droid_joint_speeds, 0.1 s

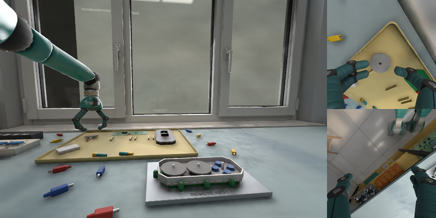R joints 137 102 -73 134 122 -99 -25, 347 -270 237, 0 0 -100, 0 100 0, 126, tips 0 -75 146, 12 74 147, -12 74 147. L joints 96 98 -89 57 -59 83 -27, 452 628 34, -11 -16 -98, 99 -8 -10, 51, tips 0 35 132, 12 -33 132, -12 -33 133. Torso joints 319. Base. Head 34 6. Camera 163 52 184, 82 56 -10, 56 -83 0

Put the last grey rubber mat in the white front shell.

[0.00, 0.00, 0.00, 0.00, 0.00, 0.00, 0.00, 0.00, 0.000, 0.000, 0.000, 0.000, 0.000, 0.000, 0.000, 0.000, 0.000, -0.20, 0.07, -0.03, 0.27, 0.09, -0.39, 0.23, 0.59, 0.000, 0.000, 0.000, 0.000, 0.000, 0.000, 0.000, 0.000, 0.000, 0.000, 0.000, 0.000, 0.00, 0.00, 0.00]
